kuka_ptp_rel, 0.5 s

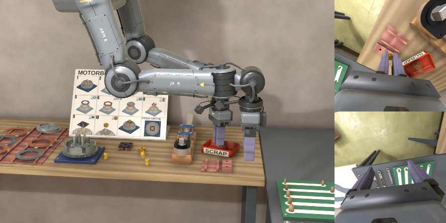R joints 12 0 0 83 0 -96 0, 505 -243 217, 0 0 -100, 0 100 0, 94. L joints 7 6 -19 75 -36 -77 76, 417 135 104, 0 0 -100, -40 92 0, 14. Torso joints 753. Base. Camera 425 -1711 775, -10 95 -29, 99 11 0

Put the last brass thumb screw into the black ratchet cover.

L: PTP_REL {A1 -12.59, A2 -2.87, A3 5.21, A4 13.17, A5 27.28, A6 -4.41, A7 27.24}
L: GRIP(0.5)
